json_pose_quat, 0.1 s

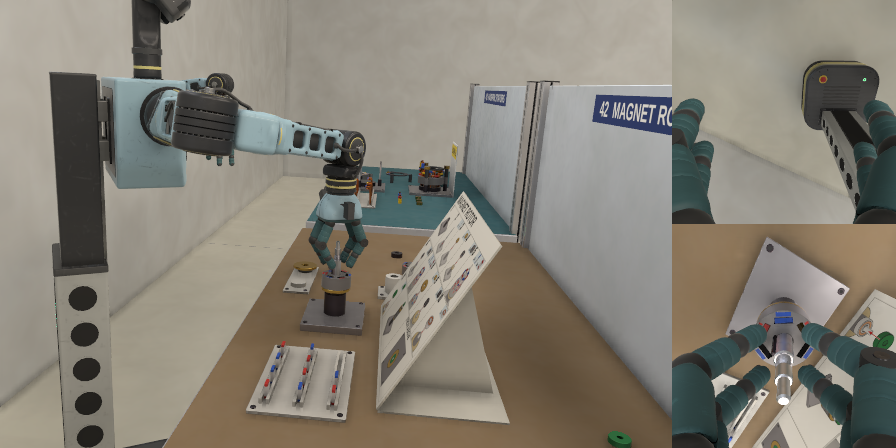R 344 -414 978, 0 0 -100, 100 -3 0, 25, tips 18 -20 131, 19 21 131, -19 19 131, -19 -19 131. L 310 350 1076, 0 0 -100, 0 -100 0, 112, tips 19 66 131, 19 -66 131, -19 -66 131, -19 66 131. Base. Camera -156 -1408 1314, 43 87 -23, 90 -43 5
{"right": {"position": [0.344, -0.414, 0.978], "rotation": [0.001, 0.719, 0.695, -0.002], "gripper": 0.025, "thumb": [0.018, -0.020, 0.131], "index": [0.019, 0.021, 0.131], "middle": [-0.019, 0.019, 0.131], "ring": [-0.019, -0.019, 0.131]}, "left": {"position": [0.310, 0.350, 1.076], "rotation": [0.001, -1.000, 0.000, 0.000], "gripper": 0.112, "thumb": [0.019, 0.066, 0.131], "index": [0.019, -0.066, 0.131], "middle": [-0.019, -0.066, 0.131], "ring": [-0.019, 0.066, 0.131]}, "base": [0.000, 0.000, 0.000]}

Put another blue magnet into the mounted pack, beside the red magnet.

{"right": {"position": [0.343, -0.414, 1.026], "rotation": [0.001, 0.716, 0.698, -0.002], "gripper": 0.024, "thumb": [0.018, -0.021, 0.130], "index": [0.019, 0.020, 0.131]}, "left": {"rotation": [0.000, -1.000, 0.000, 0.000]}}
